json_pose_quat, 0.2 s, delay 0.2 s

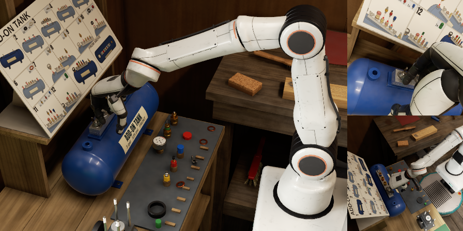R 655 -56 246, 0 0 -100, 91 -43 0, 30, tips 21 30 177, 21 100 178, 9 62 105, -14 57 94, -30 55 85. Base. Camera 187 1088 1263, 18 -76 -63, -97 -24 1
{"arm": {"position": [0.655, -0.056, 0.246], "rotation": [0.000, 0.844, 0.536, 0.000], "gripper": 0.030, "thumb": [0.021, 0.030, 0.177], "index": [0.021, 0.100, 0.178], "middle": [0.009, 0.062, 0.105], "ring": [-0.014, 0.057, 0.094], "little": [-0.030, 0.055, 0.085]}, "base": [0.000, 0.000, 0.000]}

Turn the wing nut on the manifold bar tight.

{"arm": {"position": [0.656, -0.052, 0.246], "rotation": [0.003, 0.846, 0.533, -0.002], "gripper": 0.029, "thumb": [0.022, 0.030, 0.177], "index": [0.022, 0.098, 0.177], "little": [-0.030, 0.056, 0.085]}}
